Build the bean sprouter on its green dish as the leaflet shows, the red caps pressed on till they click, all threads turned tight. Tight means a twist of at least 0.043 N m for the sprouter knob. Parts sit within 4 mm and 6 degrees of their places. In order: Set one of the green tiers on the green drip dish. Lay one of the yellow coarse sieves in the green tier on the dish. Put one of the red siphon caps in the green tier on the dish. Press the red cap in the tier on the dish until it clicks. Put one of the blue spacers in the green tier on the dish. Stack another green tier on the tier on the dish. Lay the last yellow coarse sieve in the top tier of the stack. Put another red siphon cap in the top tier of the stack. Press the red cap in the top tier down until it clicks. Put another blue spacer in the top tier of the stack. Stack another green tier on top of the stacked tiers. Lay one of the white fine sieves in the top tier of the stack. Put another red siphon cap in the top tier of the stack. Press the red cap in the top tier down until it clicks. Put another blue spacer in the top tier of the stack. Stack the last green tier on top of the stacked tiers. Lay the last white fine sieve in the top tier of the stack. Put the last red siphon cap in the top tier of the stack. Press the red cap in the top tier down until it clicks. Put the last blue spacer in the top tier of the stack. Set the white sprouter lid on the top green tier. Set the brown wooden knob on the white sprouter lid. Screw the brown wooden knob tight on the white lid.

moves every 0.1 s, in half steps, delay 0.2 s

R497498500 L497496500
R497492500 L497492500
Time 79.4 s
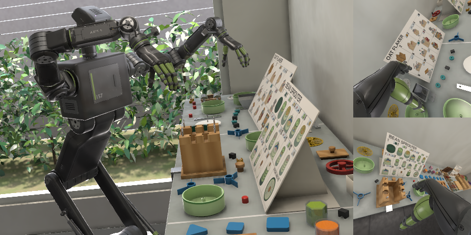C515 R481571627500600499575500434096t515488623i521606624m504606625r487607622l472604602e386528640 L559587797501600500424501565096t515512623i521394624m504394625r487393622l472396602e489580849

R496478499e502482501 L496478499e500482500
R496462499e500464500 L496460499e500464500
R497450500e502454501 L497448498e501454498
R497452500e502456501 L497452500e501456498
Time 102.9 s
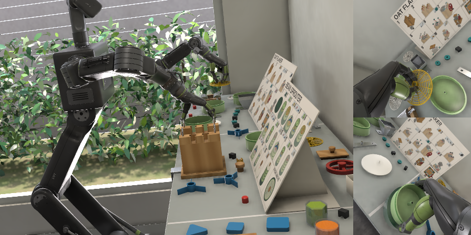C515 R508626700501600501596499529096t515484620i521609622m504608625r488605622l472603603e456547628 L543608819500600500403500523010t516468624i524441626m506444625r490457556l478458551e454592844

Rt505495498i500505497m500505497r500505498
Rt499491495i500510493m500512492r500511493l500511492 Lt500486496
Rt498492495i500507496l499515489
Rt497496497m500506496r500508494
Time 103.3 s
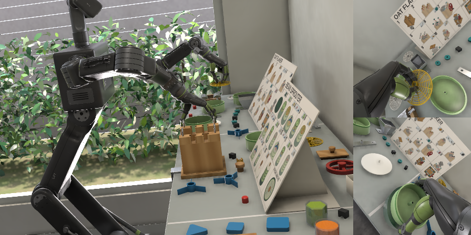C515 R508627700500600500596500529096t517479618i521613619m504611623r488608621l473602604e456547628 L543608819500600500403500523010t516468624i524441626m506444625r490457556l478458551e454592844

R497494498r500506496
R497482498r500504498l499503497
R498466499l500502498
R497452500e492464501
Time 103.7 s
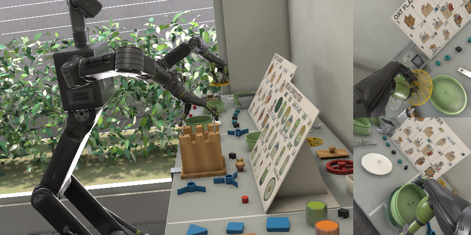C515 R508627700500600500596500529096t515472614i521620615m504621616r488619613l472616594e456547628 L543608819500600500403500523010t515468624i524441626m506444625r490457556l478458551e454592845

R496444499
R496452499
R498466499
R498482499
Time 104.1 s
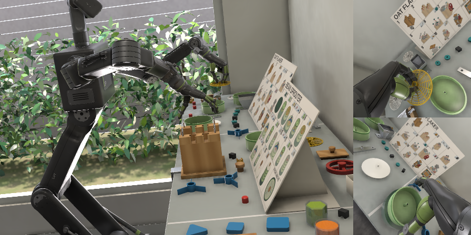C515 R507617700500600500596500528096t515473614i521620615m504621616r487621613l472616593e454540628 L543608819500600500403500523010t515468624i524441626m506444625r490457556l478458551e454592845

hold
hold
hold
R496500525500496500500
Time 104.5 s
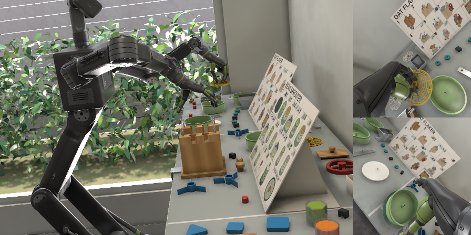C515 R508613700500600500596500529096t515473614i521620615m504621616r487621613l472616593e453538627 L543608819500600500403500523010t515468624i524441626m506444625r490457556l478458551e454592844

R495504555500492500500
R495506582500486500500e550500559
R493508601500484500500e556498574
R491506609500484500500e556500581
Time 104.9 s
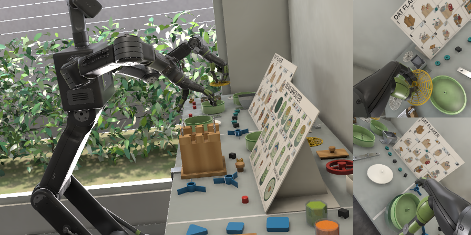C515 R507614708500600500595500533096t515473614i521620615m504621616r487621613l472616593e456538631 L543608819500600500403500523010t515468624i524441626m506444625r490457556l478458551e454592844

R489508608501484498500e550506585
R489508608501482498500e544508587
R490508607501482498500e538514591
R490506607500482500500e531512590
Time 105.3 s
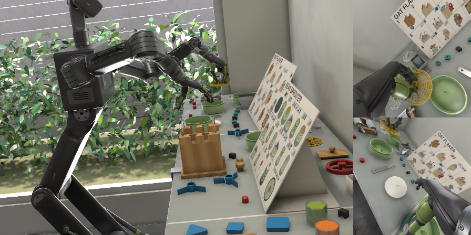C515 R506616732500600500590500545096t515473614i521620615m504621616r487621613l472616593e468538648 L543608819500600500403500523010t515468624i524441626m506444625r490457556l478458551e454592845

R490506607502484501500e526514591
R490506607501484498500e520518592
R490508607501482498500e513518594
R490512607501482498500e510536589
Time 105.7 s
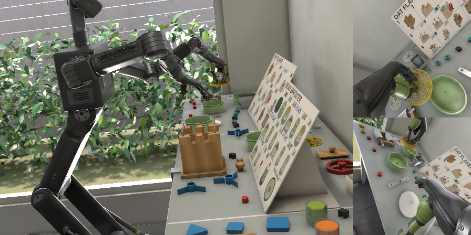C515 R504618754499600499584501555096t515473614i521620615m504621616r488621613l472616593e475541669 L543608819500600500403500523010t515468624i524441626m506444625r490457556l478458551e454592845

R490514607503482500500e509568580
R491520602503484500500e504592576
R493524593501484498500e495596572 Le502504497
R493522571501488498500e489580563
